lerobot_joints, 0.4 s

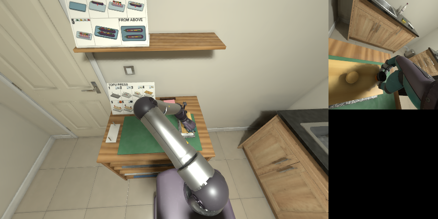R joints -38 74 -45 93 21 49 113, 481 -66 117, 1 0 -100, -48 -88 -1, 26, tips 13 25 124, 24 66 125, 5 65 125, -10 43 56, -22 42 51. Torso joints 913. Base. Camera 18 152 934, 63 -4 -77, -5 -100 0
{"j1.pos": -37.6, "j2.pos": 73.9, "j3.pos": -45.4, "j4.pos": 93.0, "j5.pos": 20.7, "j6.pos": 49.4, "j7.pos": 112.6, "grip.pos": 27, "thumb_x.pos": 12.8, "thumb_y.pos": 25.0, "thumb_z.pos": 123.9, "index_x.pos": 23.5, "index_y.pos": 66.3, "index_z.pos": 125.3, "middle_x.pos": 5.4, "middle_y.pos": 65.1, "middle_z.pos": 125.4, "ring_x.pos": -10.1, "ring_y.pos": 43.1, "ring_z.pos": 55.9, "little_x.pos": -21.8, "little_y.pos": 41.7, "little_z.pos": 51.0, "t1.pos": 913.2, "forward.pos": 0.0, "left.pos": 0.0, "turn_left.pos": 0.0}

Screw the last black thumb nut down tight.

{"j1.pos": -21.1, "j2.pos": 78.2, "j3.pos": -45.6, "j4.pos": 75.5, "j5.pos": 39.7, "j6.pos": 82.9, "j7.pos": 149.8, "grip.pos": 11, "thumb_x.pos": 18.8, "thumb_y.pos": 46.7, "thumb_z.pos": 118.0, "index_x.pos": 22.2, "index_y.pos": 57.3, "index_z.pos": 122.4, "middle_x.pos": 5.5, "middle_y.pos": 56.6, "middle_z.pos": 122.2, "ring_x.pos": -10.2, "ring_y.pos": 43.3, "ring_z.pos": 55.6, "little_x.pos": -21.2, "little_y.pos": 41.0, "little_z.pos": 51.3, "t1.pos": 913.2, "forward.pos": 0.0, "left.pos": 0.0, "turn_left.pos": 0.0}
